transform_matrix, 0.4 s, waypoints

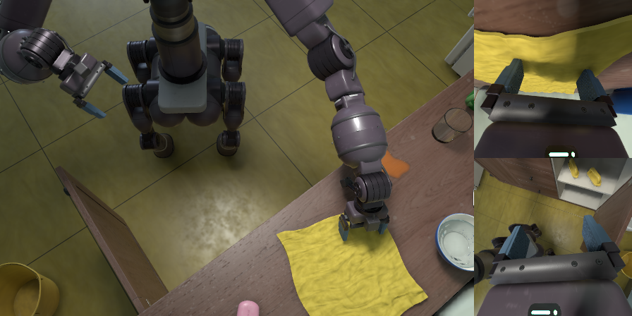R 467 -107 1058, 31 68 -67, 89 -45 -4, 94. L 765 537 820, 42 6 -91, -14 99 0, 94. Camera 965 182 1842, -38 2 -92, 3 100 1
right matrix: 0.330 0.892 0.308 0.467 0.582 -0.449 0.678 -0.107 0.743 -0.044 -0.667 1.058; gripper: 0.094
left matrix: -0.899 -0.140 0.415 0.765 -0.127 0.990 0.060 0.537 -0.420 0.001 -0.908 0.820; gripper: 0.094

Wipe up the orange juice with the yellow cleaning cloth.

right matrix: 0.330 0.892 0.308 0.468 0.582 -0.449 0.678 -0.107 0.743 -0.045 -0.668 1.058
left matrix: -0.899 -0.140 0.416 0.765 -0.123 0.990 0.068 0.537 -0.421 0.010 -0.907 0.816; gripper: 0.081
